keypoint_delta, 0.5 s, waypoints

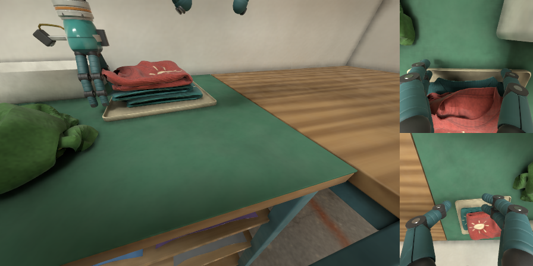R 15 -40 221, -2 100 8, -96 1 -28, 56, tips 0 -37 145, 12 36 147, -12 36 147. L -255 117 362, 0 100 -1, -30 1 95, 126, tips 0 75 145, 12 -74 146, -12 -74 147. Base. Head 6 36. Camera 149, 0 58 81, 100 0 0

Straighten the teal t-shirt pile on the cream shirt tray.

R500500500496500499504500501t500500500i500500500m500500500 L514500505499500500499500500t500499500i500500500m500501499 B500500500
